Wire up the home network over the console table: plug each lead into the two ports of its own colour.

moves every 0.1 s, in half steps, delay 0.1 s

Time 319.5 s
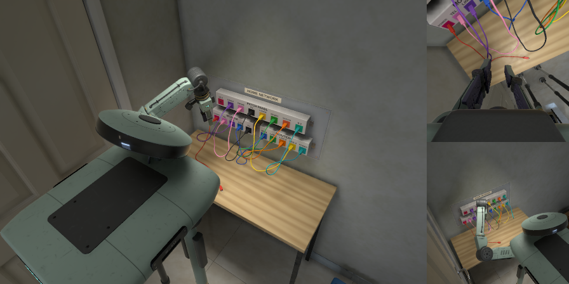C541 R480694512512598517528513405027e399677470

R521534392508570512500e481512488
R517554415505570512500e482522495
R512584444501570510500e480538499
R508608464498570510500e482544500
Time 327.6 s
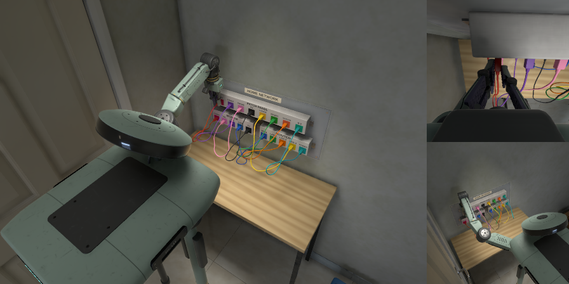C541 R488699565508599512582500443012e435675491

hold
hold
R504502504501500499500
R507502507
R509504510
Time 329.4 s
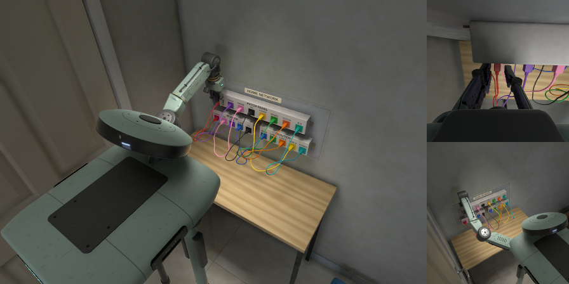C541 R489699566509599513582500443027e436676491

R497494497
R495486491
R489472485e491480487
R486462478
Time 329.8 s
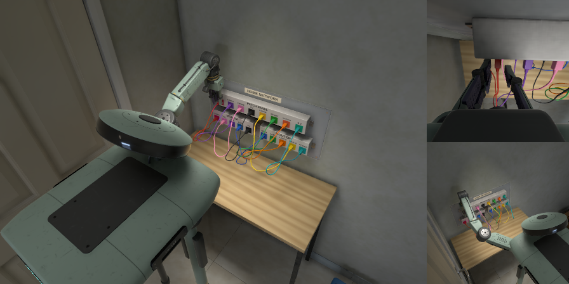C541 R488696564509599513582500443027e435674490

R475458466
R466462453
R454472439
R446482430500500500505e420490456
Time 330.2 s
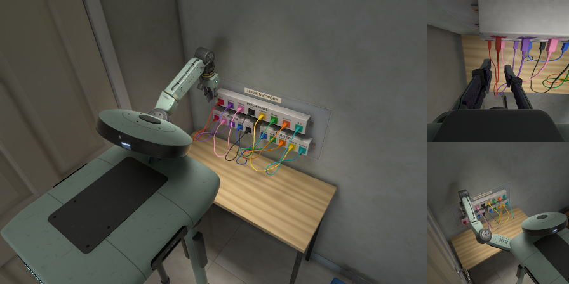C541 R481688554509599514583501444027e425670484

R432490424501500499500e405498445
R419490422504500496517e397518442
R403490425509500492500e392532433
R392486430512502489518e392538422
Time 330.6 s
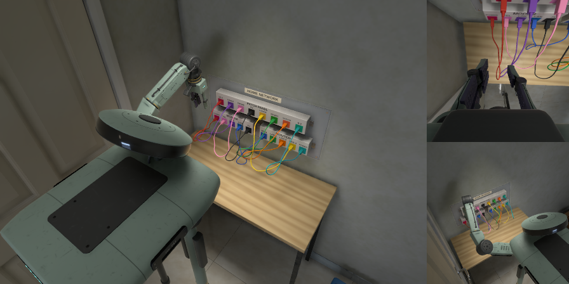C541 R464685538512597519583501444044e403673471

R387484434513502488500e400540412
R386482436515500487519e408536400
R394484442515500487500e423530400
R411486451512500489507e443514401
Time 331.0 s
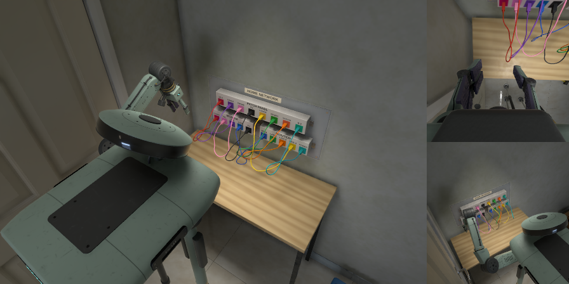C541 R443682526520594529583500444066e387679456

R435490467509500492500e464506424
R460494479504500496500e481508458
R482498492e492506485
hold
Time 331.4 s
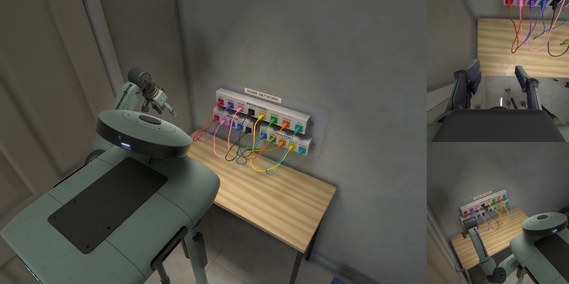C541 R431680520524591535582499443070e378682440

hold
hold
hold
hold
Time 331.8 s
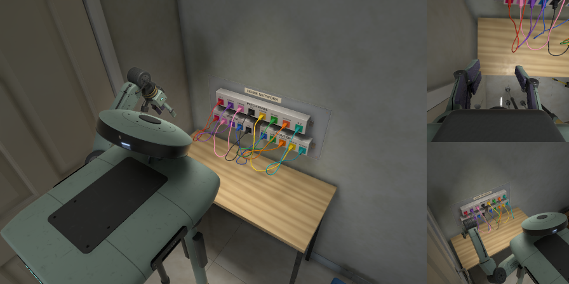C541 R431680520524591534582499443070e378682440

hold
hold
hold
hold
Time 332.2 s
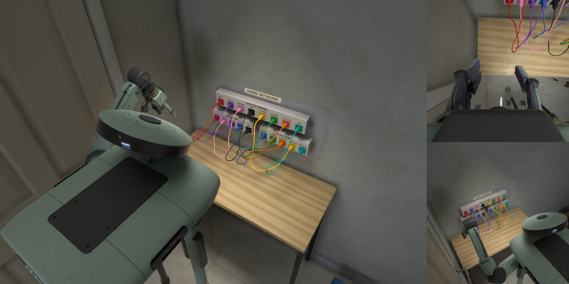C541 R431680520524591534582499443070e378682440

done
